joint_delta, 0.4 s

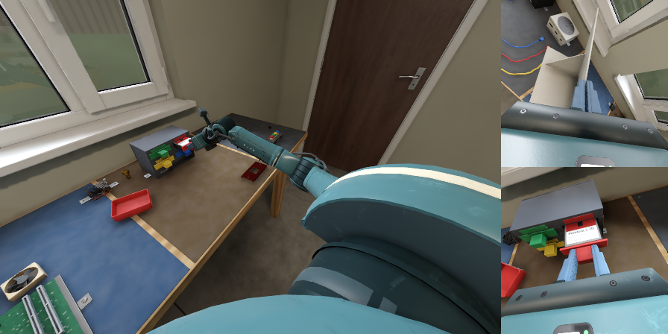R joints 51 40 -37 80 -128 50 5, 694 -280 112, 79 25 -56, 29 -96 -1, 27. L joints 72 131 -27 111 -70 81 56, 244 545 437, 71 27 -65, 66 -56 50, 2. Torso joints 323. Base. Head -42 38. Camera 93 -57 463, 59 -52 -62, -67 -75 0

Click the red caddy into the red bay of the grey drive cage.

R567417479360484471461474 L502500500500502500501498 B500500500
